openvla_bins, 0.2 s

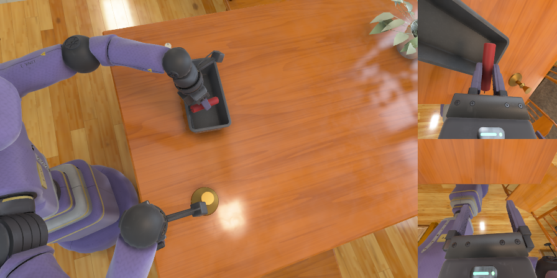R -119 187 553, -11 32 94, 42 87 -25, 68. L -14 -101 716, 32 37 88, 56 67 -48, 18. Camera 777, 11 -32 -94

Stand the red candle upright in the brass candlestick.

128 128 128 128 128 128 255 129 144 117 101 112 100 0
